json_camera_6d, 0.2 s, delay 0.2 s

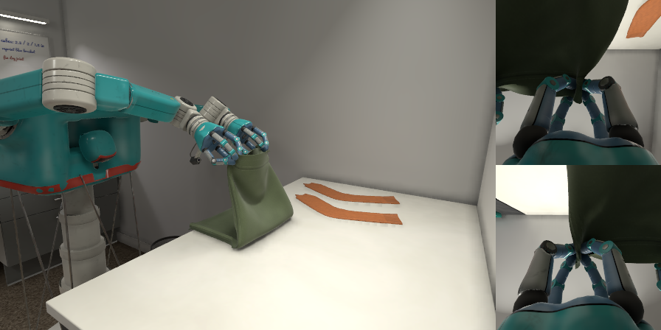R -31 -16 774, 72 60 -35, 69 -67 26, 6, tips 0 -10 120, 12 0 119, 0 10 119, -9 0 119. L 45 -41 890, 71 60 -37, 9 44 89, 5, tips 0 9 120, 10 0 119, 0 -9 120, -6 0 118. Base. Camera 1177, 2 -98 -21
{"right": {"position": [-0.031, -0.016, 0.774], "rotation": [0.078, 0.433, 0.898, 0.691, -0.673, 0.264], "gripper": 0.006, "thumb": [0.000, -0.010, 0.120], "index": [0.012, 0.000, 0.119], "middle": [0.000, 0.010, 0.119], "ring": [-0.009, 0.000, 0.119]}, "left": {"position": [0.045, -0.041, 0.890], "rotation": [-0.697, 0.670, -0.256, 0.094, 0.440, 0.893], "gripper": 0.005, "thumb": [0.000, 0.009, 0.120], "index": [0.010, 0.000, 0.119], "middle": [0.000, -0.009, 0.120], "ring": [-0.006, 0.000, 0.118]}, "base": [0.000, 0.000, 0.000]}

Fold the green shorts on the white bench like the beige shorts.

{"right": {"position": [-0.062, -0.004, 0.797], "rotation": [0.116, 0.462, 0.879, 0.662, -0.696, 0.279], "gripper": 0.000, "thumb": [0.000, 0.007, 0.107], "index": [-0.017, 0.000, 0.098], "middle": [0.000, -0.017, 0.098], "ring": [0.017, 0.000, 0.098]}, "left": {"position": [0.014, -0.029, 0.913], "rotation": [-0.663, 0.697, -0.273, 0.129, 0.466, 0.875], "gripper": 0.000, "thumb": [0.000, -0.010, 0.106], "index": [-0.020, 0.000, 0.097], "middle": [0.000, 0.019, 0.097], "ring": [0.018, 0.000, 0.097]}, "base": [0.000, 0.000, 0.000]}
